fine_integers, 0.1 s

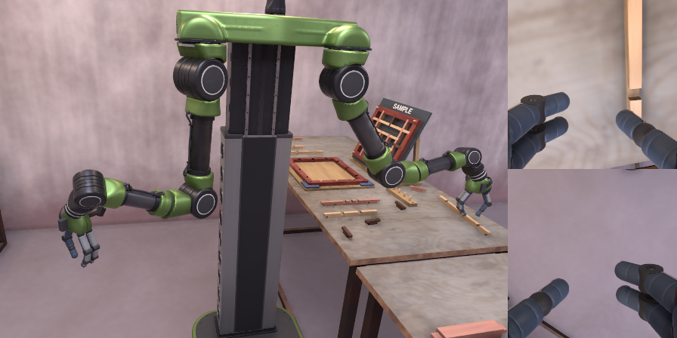R 204 -560 74, 0 0 -100, 68 73 0, 39, tips 0 -29 145, 12 27 147, -12 27 147. L 83 845 64, 0 -1 -100, 34 94 0, 39, tips 0 29 145, 12 -27 146, -12 -28 146. Base. Camera 1149 -314 677, -91 23 -34, 22 97 5
20413,-56037,7448,-11510,-29228,6,3878,0,-2864,14540,1152,2723,14668,-1151,2724,14668,8346,84507,6402,5391,30900,-76,3910,0,2873,14541,1152,-2739,14638,-1151,-2756,14645,0,0,0

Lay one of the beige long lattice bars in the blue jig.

20414,-56033,7453,-11508,-29225,29,3897,0,-2887,14544,1151,2698,14662,-1152,2698,14662,1939,88593,6394,3089,31244,41,3915,0,2900,14535,1152,-2770,14656,-1152,-2788,14652,-22,-12,-2
